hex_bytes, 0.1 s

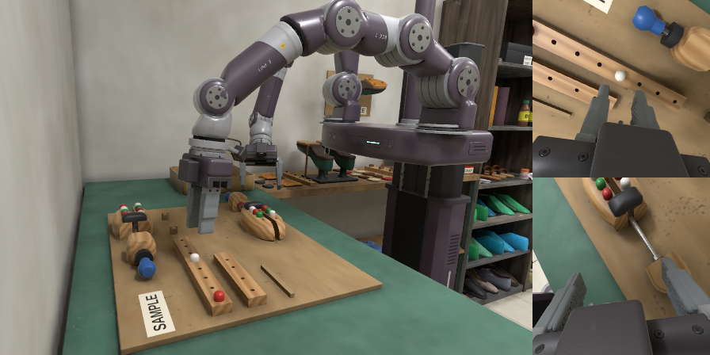R -8 211 967, 4 77 -64, -100 1 -5, 94. L -113 206 591, -9 99 -9, -68 0 74, 30. Base. Camera 298, 1 19 98, 100 -3 0

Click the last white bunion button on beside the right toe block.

8047FF8038008008000008167F98617F47F685AAFA800800800
